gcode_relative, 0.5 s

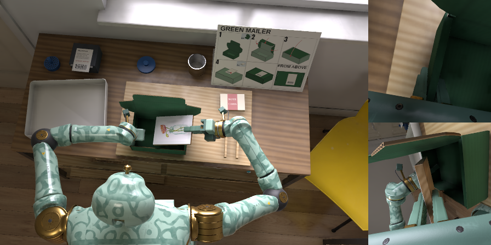R 473 -188 163, 10 91 -40, -3 -40 -92, 12. L 500 42 32, 29 -2 -96, -10 -100 -1, 10. Base. Camera 48 -162 1516, 32 -1 -95, -1 -100 0

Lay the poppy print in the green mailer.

T1 G91 G1 X7.8 Y3.9 Z-1.3 A-0.5 B0.3 C0.6 S0.2
T2 G91 G1 X0.0 Y0.0 Z0.0 A0.0 B0.0 C0.0 S9.2
